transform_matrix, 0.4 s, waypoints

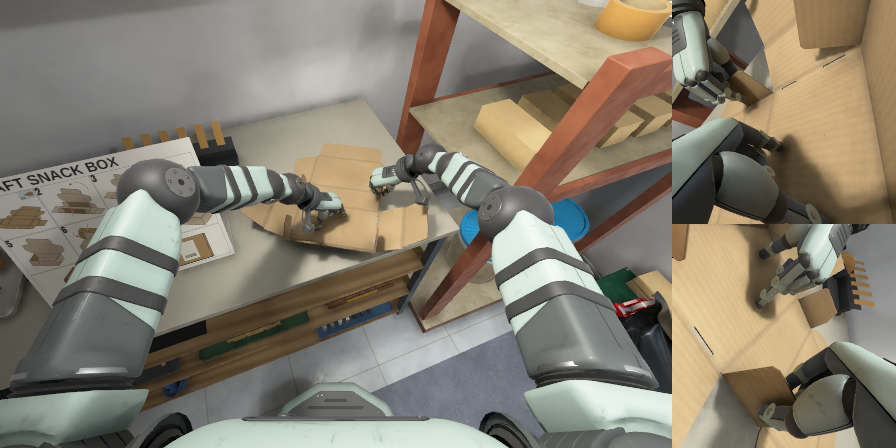R 673 -127 38, 25 -4 -97, 17 99 1, 0, tips 13 29 105, 14 48 106, 5 37 63, -9 34 56. L 593 13 12, 1 0 -100, -50 87 0, 51, tips 13 3 105, 12 -85 105, 6 -37 63, -9 -34 55. Base. Head 0 55. Camera 127 -1 670, 57 0 -82, 0 -100 0
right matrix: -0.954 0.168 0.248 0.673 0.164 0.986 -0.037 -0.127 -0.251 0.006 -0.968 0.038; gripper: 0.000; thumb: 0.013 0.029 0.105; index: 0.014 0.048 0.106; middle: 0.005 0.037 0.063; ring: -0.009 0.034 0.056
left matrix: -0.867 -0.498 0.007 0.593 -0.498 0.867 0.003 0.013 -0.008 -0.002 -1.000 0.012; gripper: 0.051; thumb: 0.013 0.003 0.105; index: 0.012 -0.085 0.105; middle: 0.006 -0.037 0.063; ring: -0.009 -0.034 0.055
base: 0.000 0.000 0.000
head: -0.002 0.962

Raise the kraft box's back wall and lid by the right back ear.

right matrix: -0.954 0.167 0.248 0.672 0.163 0.986 -0.037 -0.128 -0.251 0.006 -0.968 0.039; thumb: 0.014 0.044 0.099; index: 0.016 0.035 0.100; middle: 0.005 0.037 0.061; ring: -0.009 0.034 0.054
left matrix: -0.867 -0.498 0.015 0.591 -0.498 0.867 -0.020 0.014 -0.003 -0.024 -1.000 -0.001; gripper: 0.040; thumb: 0.013 0.000 0.105; index: 0.012 -0.089 0.103
